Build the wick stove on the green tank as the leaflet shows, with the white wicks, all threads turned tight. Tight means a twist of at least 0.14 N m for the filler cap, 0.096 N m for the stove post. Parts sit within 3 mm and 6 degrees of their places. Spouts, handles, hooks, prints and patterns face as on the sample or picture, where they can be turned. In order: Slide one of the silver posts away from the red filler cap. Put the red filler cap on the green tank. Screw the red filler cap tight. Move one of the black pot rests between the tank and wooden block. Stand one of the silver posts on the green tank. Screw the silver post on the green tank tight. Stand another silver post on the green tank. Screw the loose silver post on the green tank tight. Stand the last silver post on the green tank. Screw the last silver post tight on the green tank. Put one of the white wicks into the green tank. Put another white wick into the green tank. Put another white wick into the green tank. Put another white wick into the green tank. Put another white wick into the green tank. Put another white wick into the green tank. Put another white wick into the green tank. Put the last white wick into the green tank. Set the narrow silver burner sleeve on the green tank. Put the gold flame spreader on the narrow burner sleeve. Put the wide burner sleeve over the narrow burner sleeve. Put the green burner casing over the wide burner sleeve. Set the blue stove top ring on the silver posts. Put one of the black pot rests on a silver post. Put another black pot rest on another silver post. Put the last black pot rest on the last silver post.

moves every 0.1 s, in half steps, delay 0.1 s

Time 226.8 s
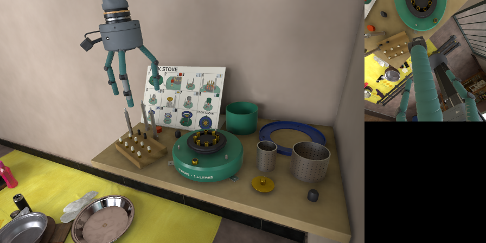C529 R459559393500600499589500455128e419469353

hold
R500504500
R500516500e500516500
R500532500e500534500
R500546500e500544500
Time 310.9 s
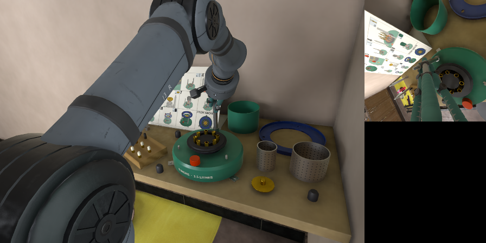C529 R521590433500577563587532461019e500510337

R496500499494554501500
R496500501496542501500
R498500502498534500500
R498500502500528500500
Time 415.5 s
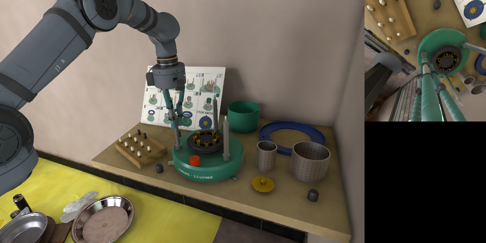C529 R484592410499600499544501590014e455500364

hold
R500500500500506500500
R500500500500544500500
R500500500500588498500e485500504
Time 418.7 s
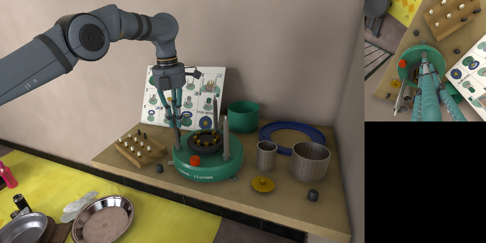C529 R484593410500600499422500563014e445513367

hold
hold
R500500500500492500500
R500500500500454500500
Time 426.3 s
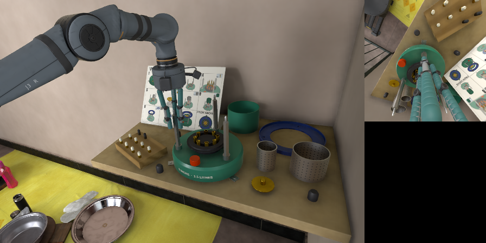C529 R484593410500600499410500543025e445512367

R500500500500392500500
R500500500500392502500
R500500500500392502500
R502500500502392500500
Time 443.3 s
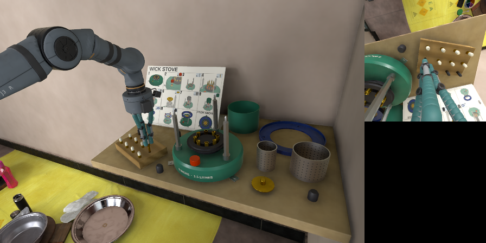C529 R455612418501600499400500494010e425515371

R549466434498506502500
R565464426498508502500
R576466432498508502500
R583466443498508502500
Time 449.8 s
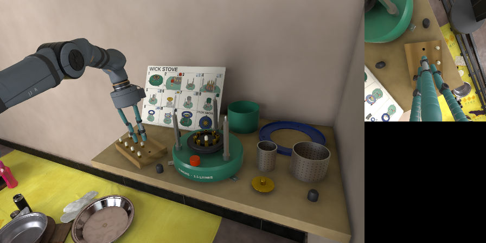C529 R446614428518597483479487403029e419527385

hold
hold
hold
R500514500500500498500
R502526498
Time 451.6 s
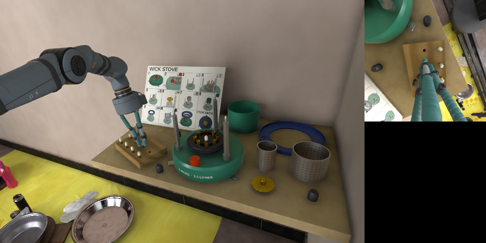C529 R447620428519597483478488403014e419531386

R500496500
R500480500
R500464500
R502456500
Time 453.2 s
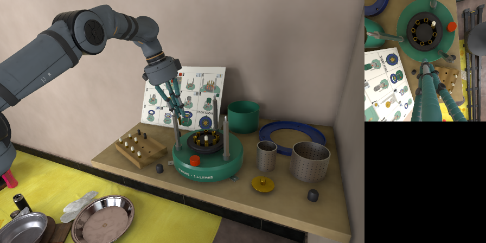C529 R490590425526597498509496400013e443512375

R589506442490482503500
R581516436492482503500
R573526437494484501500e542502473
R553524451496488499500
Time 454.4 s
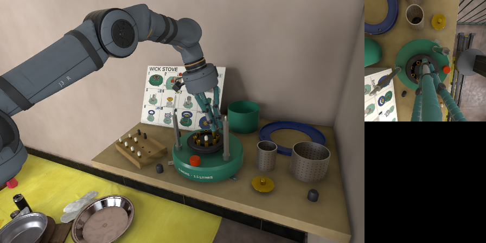C529 R517595405524597495529488405013e461513365

R498502498500500498500
R496506497
R496512497500500498500
R500518500
R500526500
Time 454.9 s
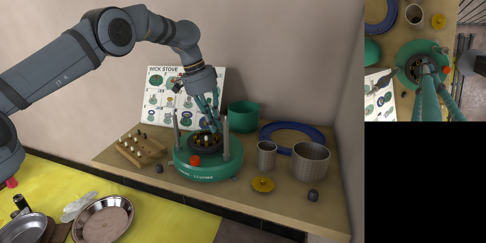C529 R517596404525597495529487405013e460512365

R502530500
R500534500
R500532500
R500522500
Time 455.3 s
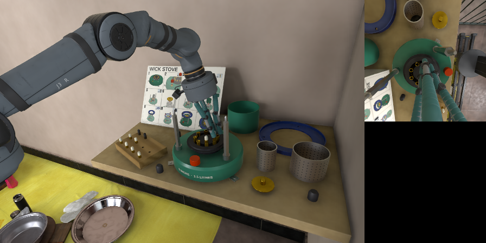C529 R517602404526597495529487405013e460515366

hold
hold
R500510500500500500510
R500510500500500500509
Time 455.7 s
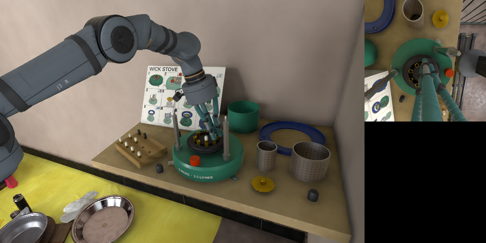C529 R517603404526597495529487405013e460516366

hold
hold
R498488500
R496470499
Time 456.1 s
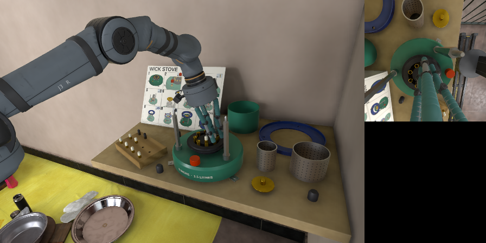C529 R517605404526597495529487405023e460516366

R495460503500500500505
R495464505
R487474518500498500500
R474486539502494500500
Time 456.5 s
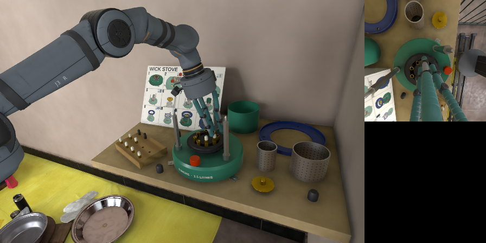C529 R516598405526597495529488405028e459513366

R457496561504492501500
R440506572504490501500
R427512573504488501500
R418516566502488500500
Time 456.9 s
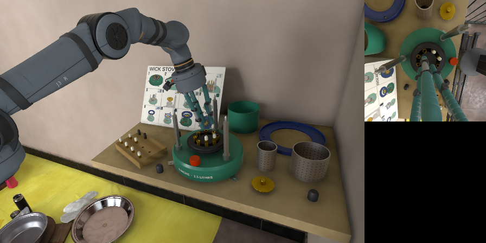C529 R508596417526597499534490407028e455515370

R414518555502490500500
R407520546500490500500
R403520533500490500500
R400522525498490500500
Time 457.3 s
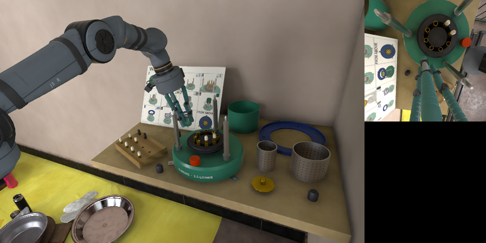C529 R487601430526597502543490410028e440516378

R399522518498490502500
R399524514498492502500
R399526512496494501500
R398528510496494501500
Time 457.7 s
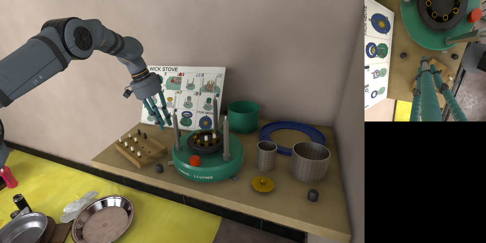C529 R468605434525597502548489413028e429514380

R400528510498494502500
R406528511498494500500
R422526511498494500500
R442522510
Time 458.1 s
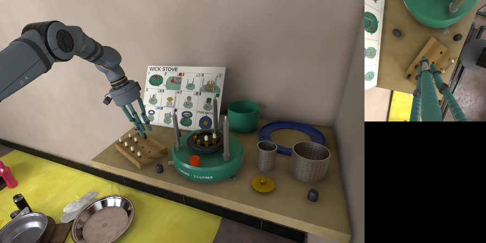C529 R447611436525597501552488415028e416516383

R469512508
R488504502
R498500502
hold
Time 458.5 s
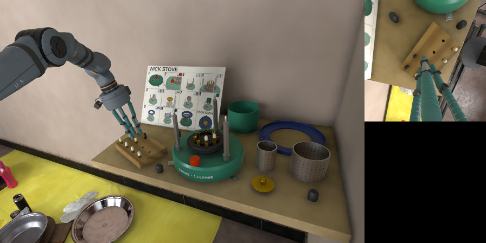C529 R438614438525597501553487416028e411518384

R500500500
hold
hold
hold
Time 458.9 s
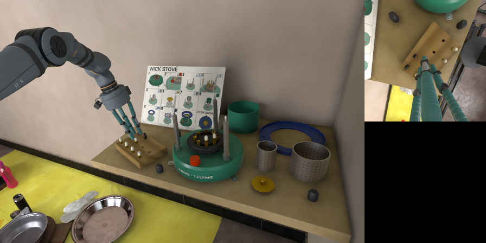C529 R438614438525597501553487416028e411518384

R502512502502498500500
R504524503502498502500
R504530501
R504526501
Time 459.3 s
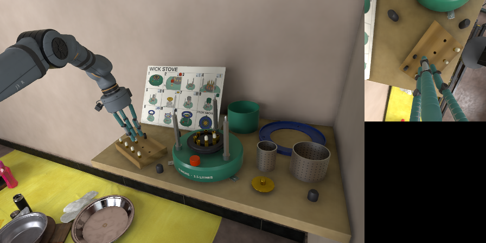C529 R439618438524597502554488417028e412520385

R502516500
hold
hold
R500500500500500500480
hold
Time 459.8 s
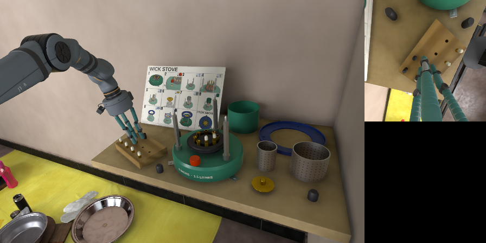C529 R439620438524597502554488417028e412522385

R500500500
hold
hold
hold
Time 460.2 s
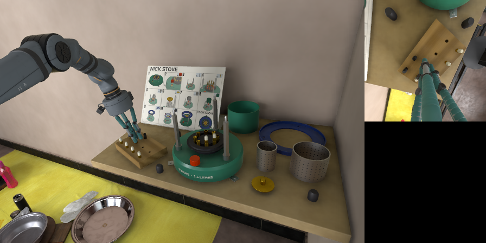C529 R439620438524597502554488417014e412522385

hold
hold
R500496500
R500482500
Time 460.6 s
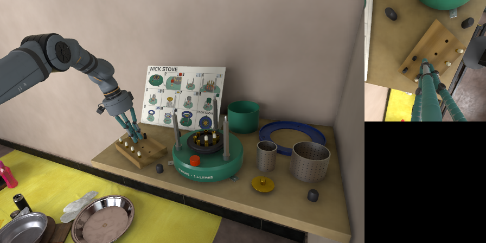C529 R439620438524597502554488417013e412522385

R500464500
R502458500
R506462499
R527468498498496500500
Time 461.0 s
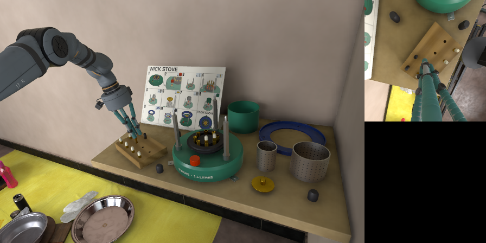C529 R439613438524597502554489417013e412516384

R549470495498492500500
R574468490500488500500
R591464486500484500500
R599462483500482502500e560482478
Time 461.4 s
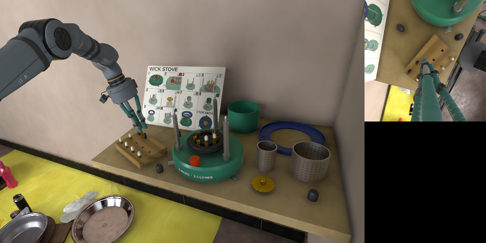C529 R449607437524597503558488420013e418513382

R597464481498482502500e560486478
R596466479500484500500
R596466477500482498500
R597468471500482500500
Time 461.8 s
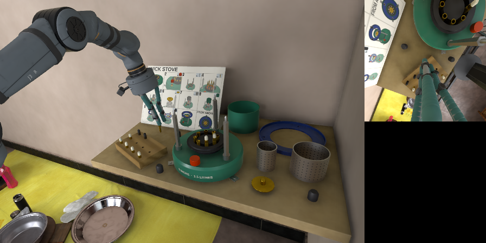C529 R470599433522597505569488428013e431509377

R597468469500482500500
R596474465500482500500
R594478462500482500500
R597486459500482498500
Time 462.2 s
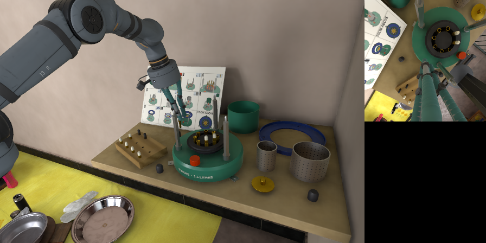C529 R490593426521597508578488438013e445505371

R597496457502482498500
R592510460502482498500
R586518463502484500500
R564520474500490500500
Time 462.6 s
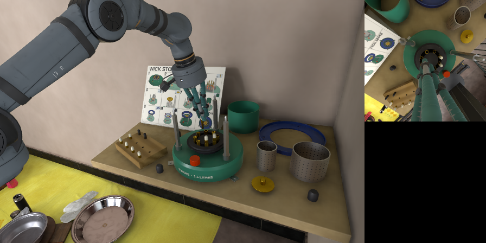C529 R511592417521597512585488449013e459506364

R545516484500494498500
R519508495500496498500
hold
hold
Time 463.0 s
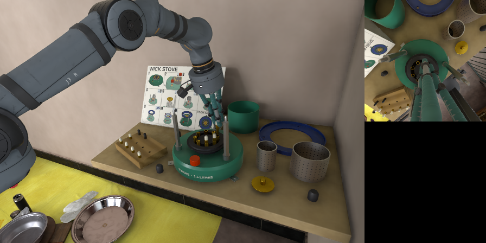C529 R521595413520597513588488455013e467510361

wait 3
R500500500
hold
hold
R500506500
R498512498
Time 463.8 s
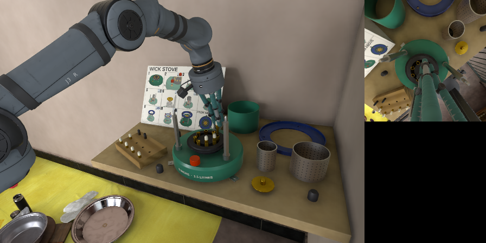C529 R521595413520597513588488455013e467510361

R498518498
R500520500
R500524500
R500530500
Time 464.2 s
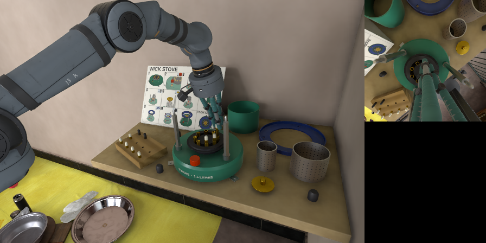C529 R520599412520597513588488455013e467511361

R500532500
R500530500
R500520500
hold
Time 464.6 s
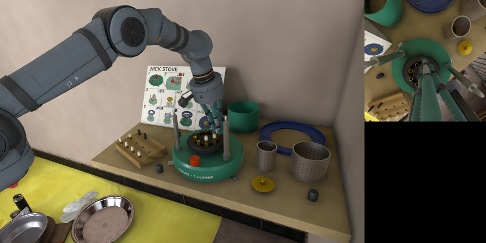C529 R520603412520597513588488455013e467513362

hold
R500510500500500502510
hold
hold
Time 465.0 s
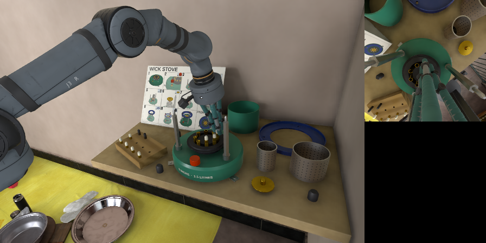C529 R521603412520597514588488455015e468513362

hold
hold
hold
R500488500
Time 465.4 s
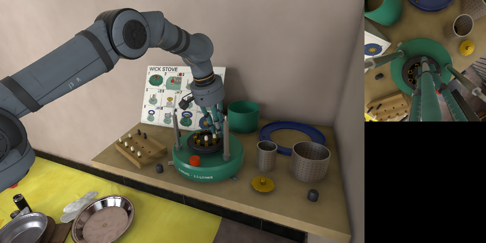C529 R520605412519597514588489455023e468514362

R498472500
R496462499500500500504
R492464499
R479474507498494500500
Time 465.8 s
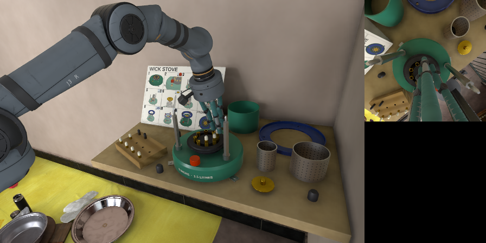C529 R520600412520597514588489455024e467511361

R463482523498486500500
R439490536498482500500
R421494544498478500500
R409498546498474500500
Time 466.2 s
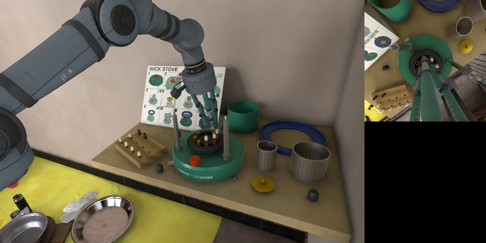C529 R513595416519597515592488462028e462507363

R405502544500474500500
R403506541500476500500
R404508539500478502500
R402510537500480502500
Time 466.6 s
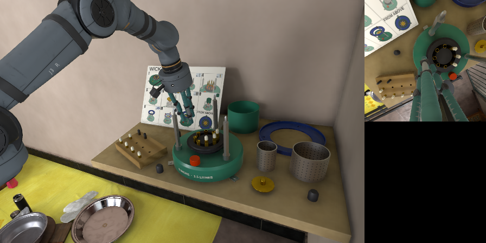C529 R493596426516597517597487480027e451503367

R403514533500482500500
R401516531500482500500
R401518531500482502500
R403522531500482502500e443508520
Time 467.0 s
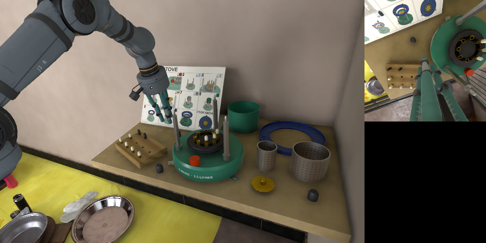C529 R472598434513597519599488494028e439501371

R405526529500484500500
R403530529500486500500
R405534529502486500500
R411538528502486500500
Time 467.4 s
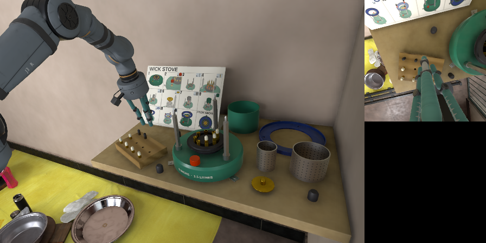C529 R451604441510597521599488506028e427503376

R418540527502488500500
R428536524500490500500
R449526519500492502500
R472514510
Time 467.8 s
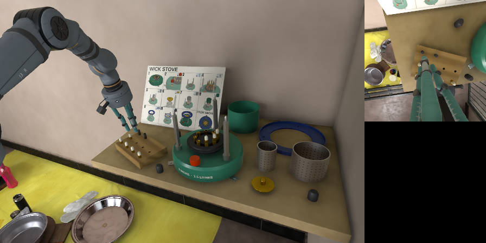C529 R433612446509597522598488515028e417509381

R492506503502498500500
R498502500
R500500500
hold
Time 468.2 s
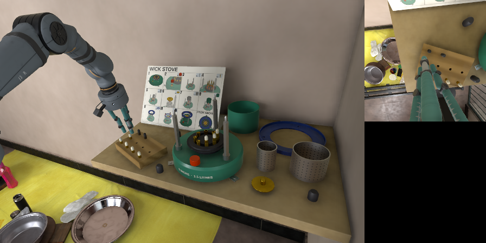C529 R429614448508597523598488517028e415511382

hold
hold
hold
R500512502
R501526504498500500500
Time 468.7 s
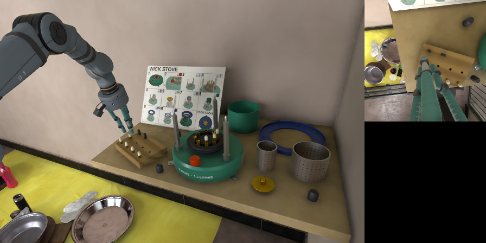C529 R429614448508597523598488517028e415511382

R501532506
R501526504
R500514502
R500504500
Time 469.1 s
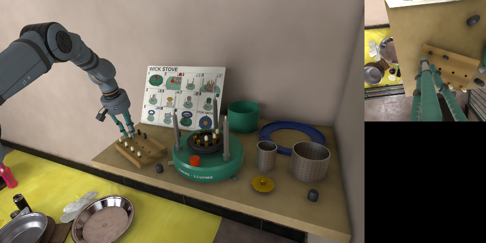C529 R430620449508597522598488517028e416516384

hold
R500500500500500500480
hold
hold
hold
